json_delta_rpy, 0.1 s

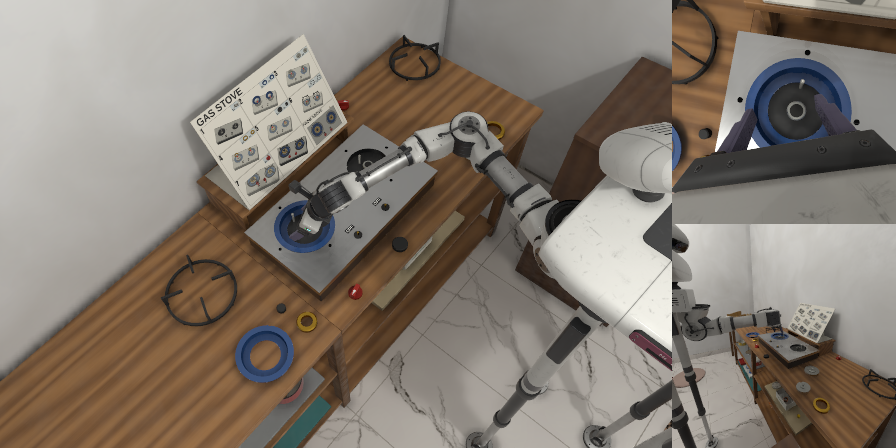R 820 301 927, 49 20 -85, 45 -89 5, 82. Base. Camera 89 754 2263, 42 -33 -85, -69 -72 -6

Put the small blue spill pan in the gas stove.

{"arm": {"position": {"x": -14.3, "y": 22.0, "z": 2.8}, "rotation": {"roll": 0.5, "pitch": -0.1, "yaw": 2.3}}}
